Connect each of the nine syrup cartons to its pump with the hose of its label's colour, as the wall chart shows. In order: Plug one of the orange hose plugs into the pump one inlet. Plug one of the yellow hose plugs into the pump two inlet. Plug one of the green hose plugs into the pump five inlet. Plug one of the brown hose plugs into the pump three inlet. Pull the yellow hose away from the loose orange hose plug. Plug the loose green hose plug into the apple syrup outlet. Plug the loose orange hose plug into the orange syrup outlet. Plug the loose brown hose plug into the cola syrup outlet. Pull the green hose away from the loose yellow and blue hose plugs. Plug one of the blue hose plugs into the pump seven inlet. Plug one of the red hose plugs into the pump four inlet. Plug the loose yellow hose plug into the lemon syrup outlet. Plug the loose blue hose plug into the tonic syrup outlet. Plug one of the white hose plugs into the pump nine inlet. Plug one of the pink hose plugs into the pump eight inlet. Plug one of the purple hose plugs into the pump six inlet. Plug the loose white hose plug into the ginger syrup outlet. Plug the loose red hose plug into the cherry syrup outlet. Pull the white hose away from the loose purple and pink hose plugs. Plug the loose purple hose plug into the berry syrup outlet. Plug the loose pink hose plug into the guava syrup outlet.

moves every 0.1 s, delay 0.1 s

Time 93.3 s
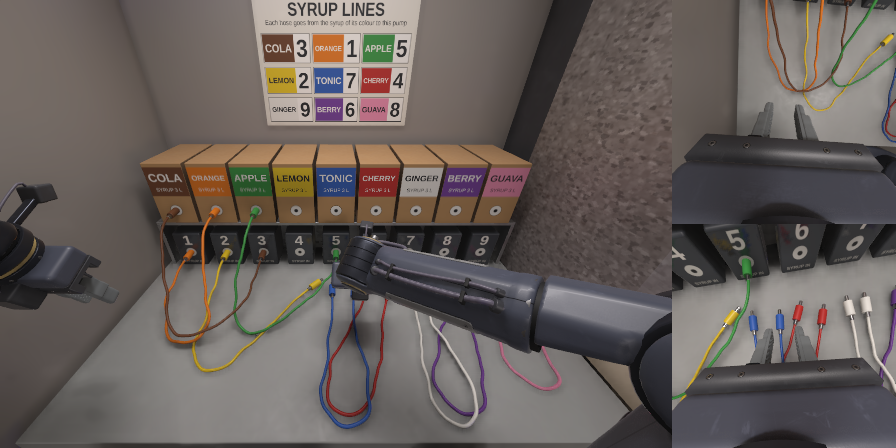C531 R512609362506577563600499492030e563542272 L404579324502591542600499497030e407553226 E500531

R498500501 L498498498500499501500
hold
R501499499
L501499499
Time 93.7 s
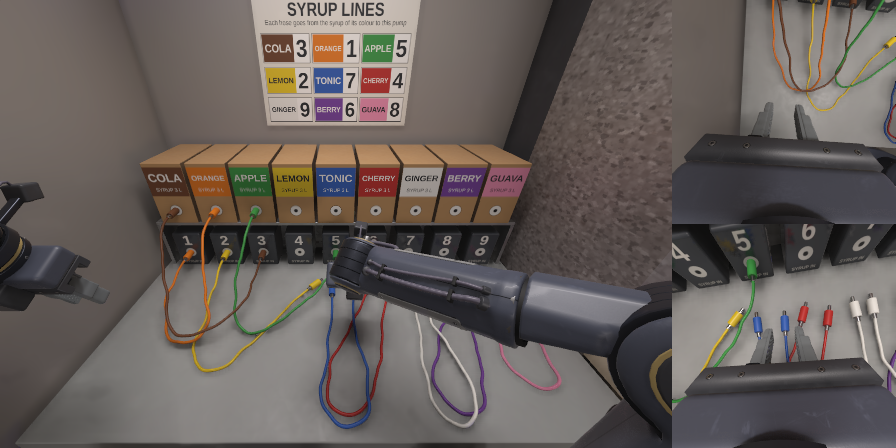C531 R509610364505577564600500492030e561542274 L402578323500590543600500499030e407553225 E500531

hold
R502499499 L502499499
hold
L502498499
hold
L501499499
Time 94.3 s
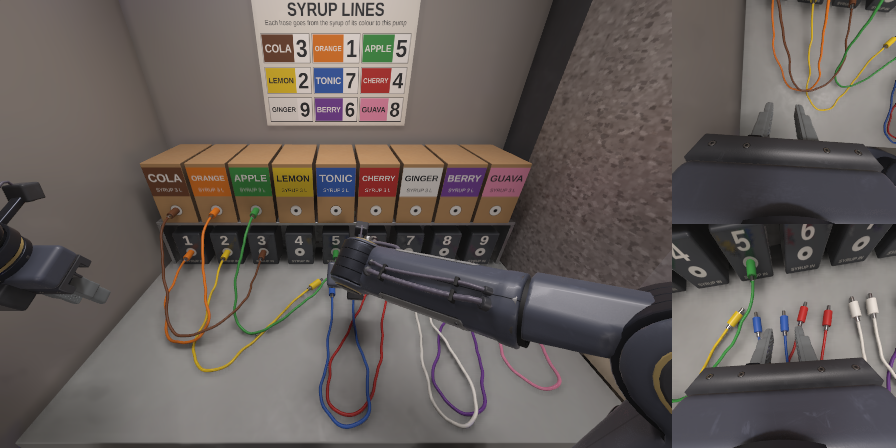C531 R510610363505577564600500492030e561542274 L402578323500590543600500499030e407553225 E500531

hold
R501503502
R502510506500501500500
R502520512e489502510
R502529517500502500500
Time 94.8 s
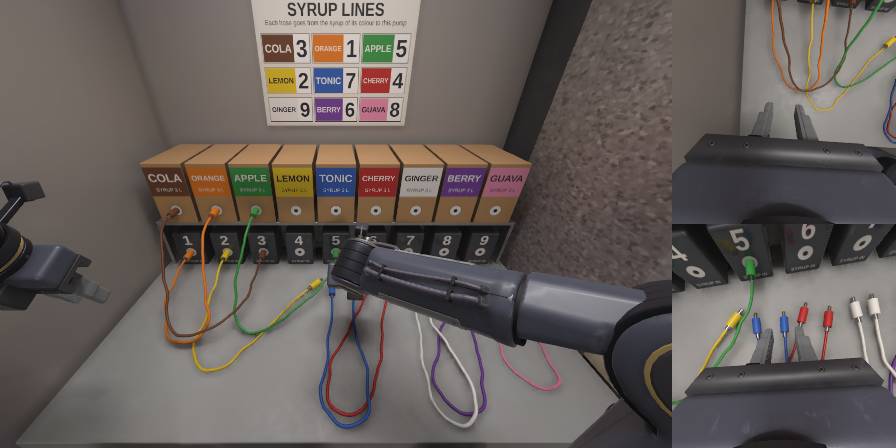C531 R510612365506577564600500492030e560543275 L402578323500590543600500499030e407553225 E500531

R502530517
R503525513
R502519507
R501513503
